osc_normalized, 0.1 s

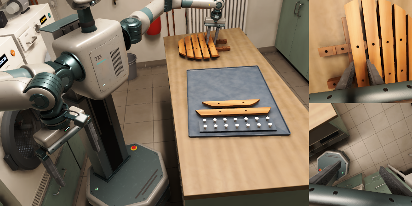R 402 -450 243, 0 0 -100, 0 -100 0, 128. L 251 829 44, -13 -9 -99, -84 -52 16, 39. Base. Camera 901 -672 791, -51 62 -60, 82 56 -12

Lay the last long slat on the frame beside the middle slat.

[0.000, 0.000, 0.000, 0.000, 0.000, 0.000, -1.00, 0.000, 0.000, 0.000, 0.000, 0.000, 0.000, 0.60, 0.000, 0.000, 0.000]
